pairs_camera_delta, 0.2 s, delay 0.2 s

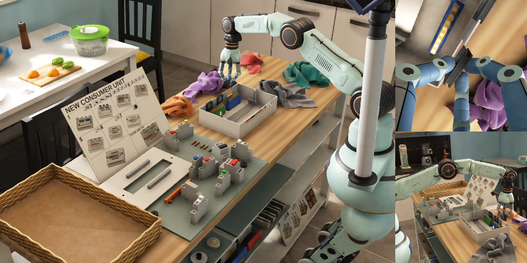R 141 -234 2118, -4 89 46, -80 -30 52, 10, tips 0 -16 147, 10 7 146, -9 6 145. Base. Camera 1074, 0 -84 -54

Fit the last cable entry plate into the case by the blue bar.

position x=-2 y=+6 z=+4 rotation rx=-0.8 ry=-1.4 rz=-4.4 grip=-10 thumb thumb_x=+0 thumb_y=+11 thumb_z=-5 index index_x=-4 index_y=-10 index_z=-4 middle middle_x=+1 middle_y=-7 middle_z=-2 | base forward=+0 left=+0 turn_left=+0.0
